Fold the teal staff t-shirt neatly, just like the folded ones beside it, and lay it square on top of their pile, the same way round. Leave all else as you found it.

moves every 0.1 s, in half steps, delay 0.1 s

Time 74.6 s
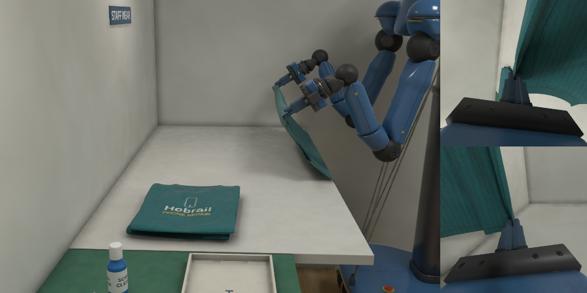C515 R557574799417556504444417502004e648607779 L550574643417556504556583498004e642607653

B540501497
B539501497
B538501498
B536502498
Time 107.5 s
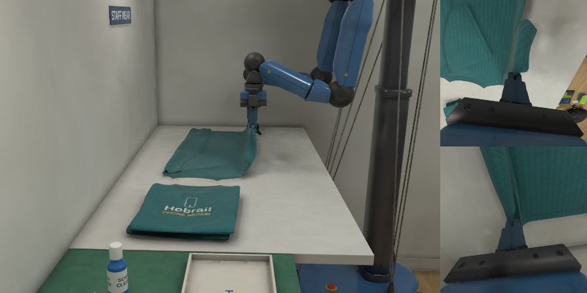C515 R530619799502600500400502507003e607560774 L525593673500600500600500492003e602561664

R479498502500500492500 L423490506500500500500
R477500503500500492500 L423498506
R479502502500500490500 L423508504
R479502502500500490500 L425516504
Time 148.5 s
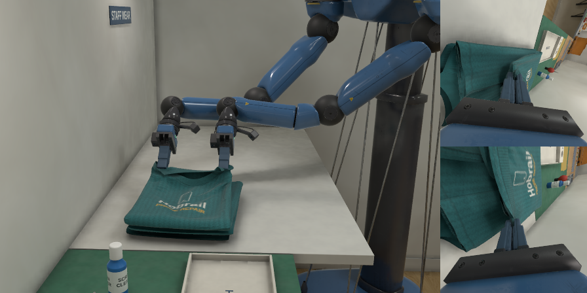C515 R456606583495566425495425434006e530567663 L501606581495566425495425434006e584566615

R501512514 L502512516
R500508510 L500508510
R501504507 L501506507
hold
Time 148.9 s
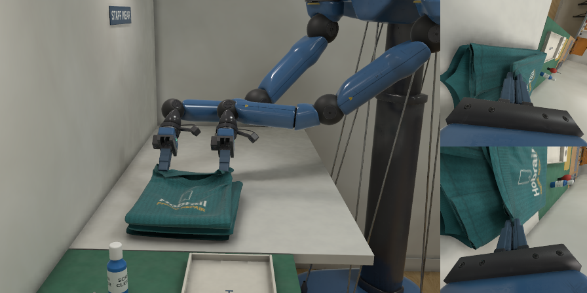C515 R456609586495567426495425434006e531569665 L501608584495566425495425434006e584565616

R500500500
hold
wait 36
R500500503 L501500502
R501500504 L501502504
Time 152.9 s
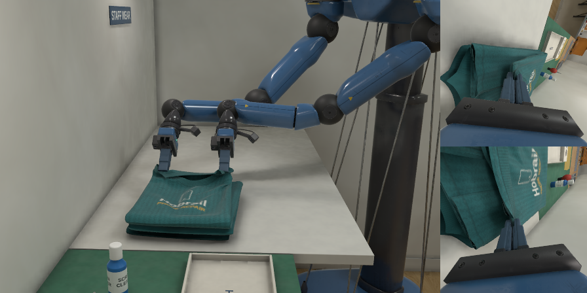C515 R456609586495567426495425434006e531569665 L501609584495567426495425434006e584565616

R502504509503500500500 L502504509503500500500
R502506512 L503504510
R503508513 L504506515
R503510513 L504510518
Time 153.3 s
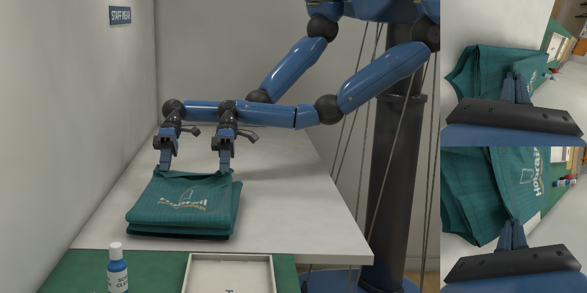C515 R456610588494567426495426433006e531570666 L502610586495567426495426433006e584566617

R501514514502500499500 L502512516502500499500
R501514514503500500500 L503514513
R502516512503500500500 L503516513503500500500
R502518509503500500500 L503518510504500499500
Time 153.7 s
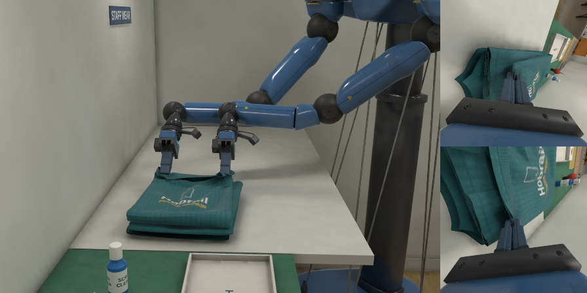C515 R456613591495568427495427432006e532571667 L502613589495568427495427432006e584565618

R501518507503500500500 L502518509504500499500
R501518507504500499500 L503518508503500500500
R499514506 L502516506503500500500
R500512503 L501512504
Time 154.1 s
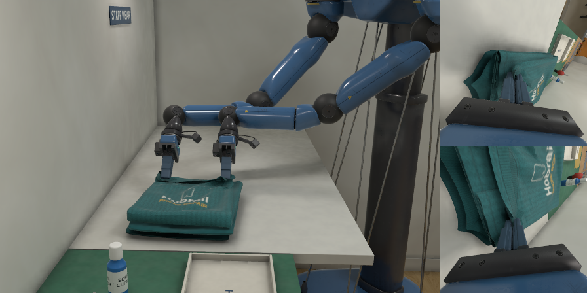C515 R457617592495570429495429430006e532571668 L503617591495570429495428430006e584565619

R501508502 L501508502
R501504502503500500500 L501506502
hold
L500502500503500500500
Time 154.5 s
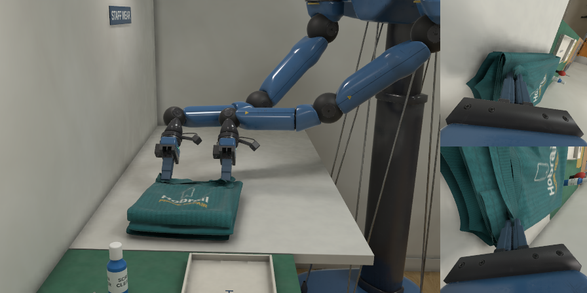C515 R457618593495571429495429430006e532571668 L503618591495570429495429430006e584565619

hold
hold
R500502500
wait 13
R500502500500500500510 L500500500500500500510
R500502500503500500500 L500500500502500499500
R498502501507500499522 L500502500506500498522
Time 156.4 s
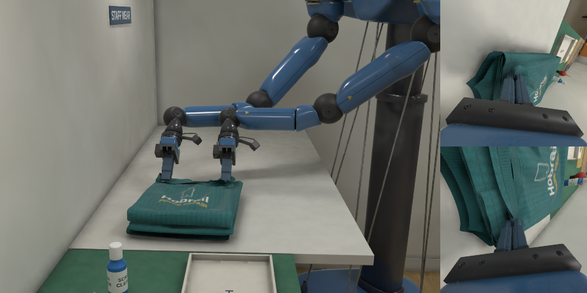C515 R457618593495571429495429430006e532571668 L503618591495571429495429430006e584565619

R500502500512500498500 L500502500512500498500
R501502502516500498522 L500500500517500499533
R501508507522500498500 L500500503522500498500
R500512510526500497509 L501506507524500499516
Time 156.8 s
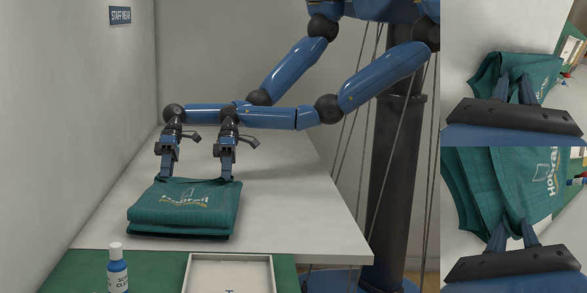C515 R457617592495575434495434425038e531570666 L503617591495576435495435425031e584566617

R499510508528500496500 L501508507526500497500
R499512508528502496500 L499510508526500497500
R501508507525502496500 L498508507523500497500
R502506506520500497500 L499504506520500497500
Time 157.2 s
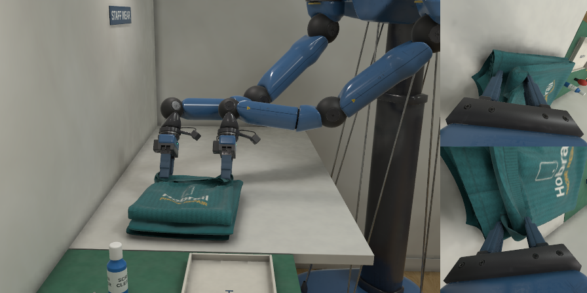C515 R457617593496586449494449414046e529565661 L503617592496586449495449414046e585567613

R499504506514500499500 L499502506514500499500
R500502503510500500500 L500500503507500499500
R501500502 L500500503504500499500
hold
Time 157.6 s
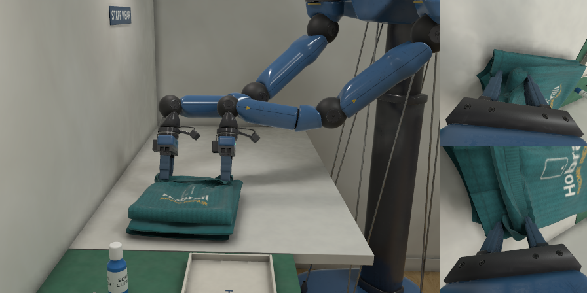C515 R457618594497591459493459409047e527562658 L503618592497591458494458409047e584567611

hold
hold
L500500500
hold
hold
hold
R500500500
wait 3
R500498500503500500500 L499498498503500500500
R500498497506500501500 L499498498506500501500
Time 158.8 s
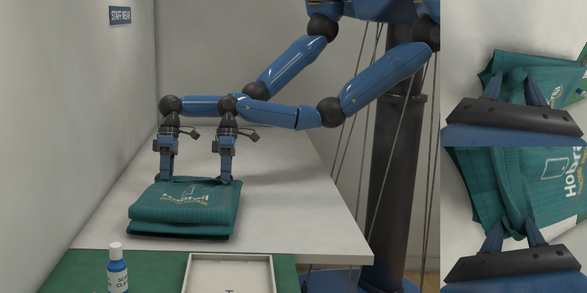C515 R457618594497591459493459409047e528562658 L503618592497591459494459409047e584567611

R502498496508500501500 L500498497507500499500
R502496499511500501500 L500496497512500498500
R502494499514500502500 L499494498513500500500
R503496500514500502500 L497496500514500499500
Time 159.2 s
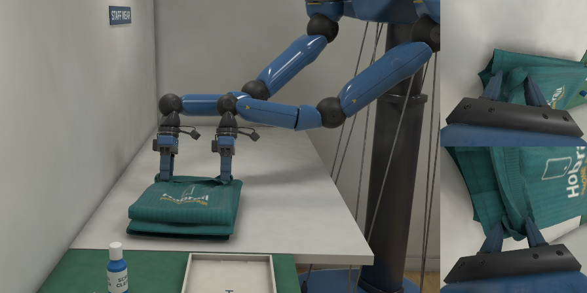C515 R457617594496594465493465407047e527560656 L503617592498594465494465407047e584566609

R502498503514502502500 L497500502514500499500
R501498504514502502500 L498500504513500500500
R499498506513500500500 L501500507513500500500
R502502512513500500500 L500500513512500498500
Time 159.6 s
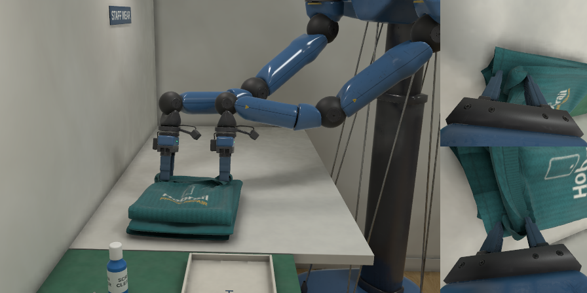C515 R457617594495597475493475403047e527557653 L502617592498597475493475403047e583566607

R502502516510500500500 L498502517512500498500
R502502519510500500500 L499502518512500498500
R502500522512500498500 L501500520510500500500
R502500522512500498500 L500500523510500500500
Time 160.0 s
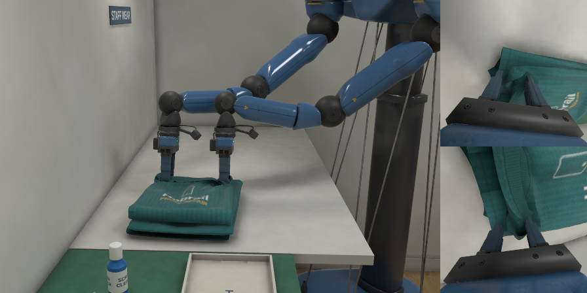C515 R457617597495599484493483402047e526556652 L502617596499599484493484402047e582565606

R501500524510500500500 L500500526510500500500
R503500526510500500500 L500500526510500500500
R503500526510500500500 L501500527512500498500
R501500527510500500500 L501500527510500500500
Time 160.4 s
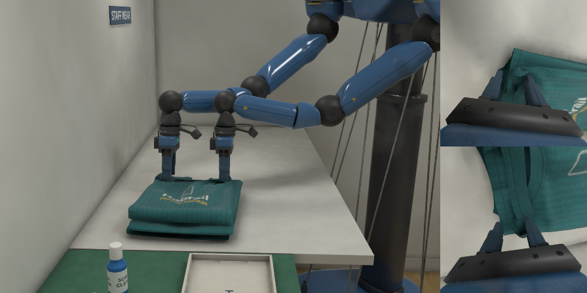C515 R458618602496600492493491401047e526556652 L502617601499600491493491401047e582564606

R503502526507500499500 L501500524507500499500
R503502526504500499500 L503502526506500501500
R503500526504500499500 L501502527506500501500
R503500523504500499500 L503502523
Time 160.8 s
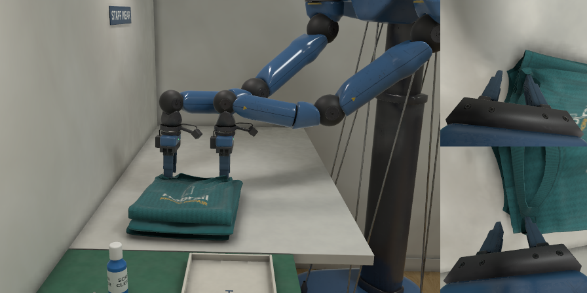C515 R458618608496600497493497400047e527558654 L502618607500600497493497400047e582565607

R502500519 L501500517503500500500
R502500512503500500500 L502500512
R501500507 L501500507502500499500
hold
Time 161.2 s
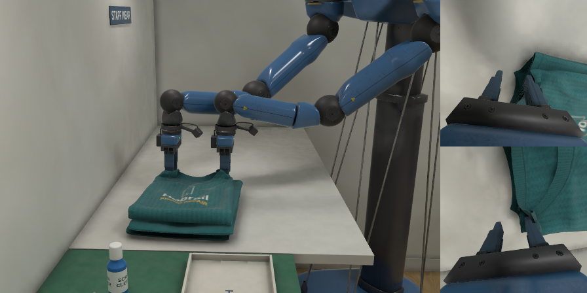C515 R459618612497600500493499400047e528561655 L502618611500600499493499400047e583565609

hold
hold
R500498503 L502498503
R499498506 L502498506
R502500512 L502500512
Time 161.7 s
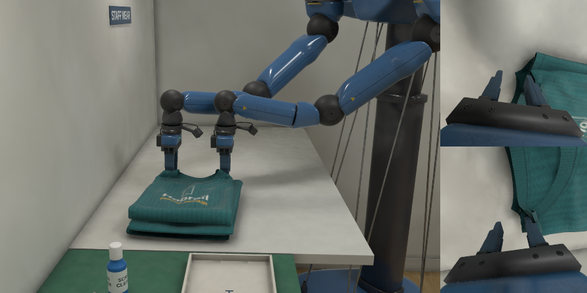C515 R459618613496600500493500400047e528561656 L503618611500600500493500400047e582565609

R502500516 L501500517
R502500522 L503498523
R501498524 L504498525
R500498526 L506498523
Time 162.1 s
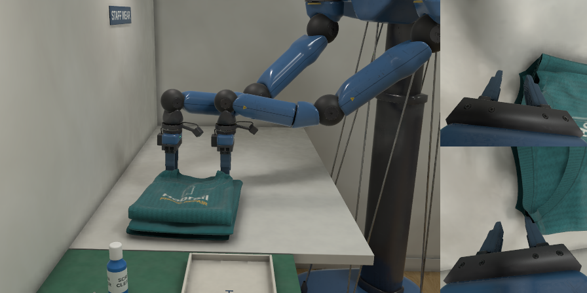C515 R459618616496600500493500400047e529563658 L503618615500600500493500400047e583565611

R499498524 L509496524498500501500
R496490521497500500500 L513488520496500501500
R497482518496500501500 L515482516
R496476514496500501500 L516478510496500501500
